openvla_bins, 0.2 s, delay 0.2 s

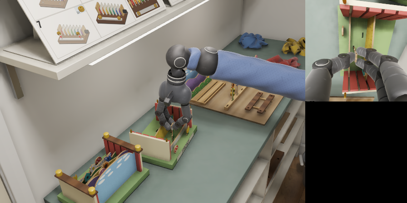R 70 79 1154, -3 82 57, -89 -28 35, 0, tips 0 -12 176, 15 10 178, -15 9 178. Base. Camera 1595, -7 -85 -52

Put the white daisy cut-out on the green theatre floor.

128 128 128 128 128 128 0 128 128 128 128 128 128 128 128 128 128 128 128
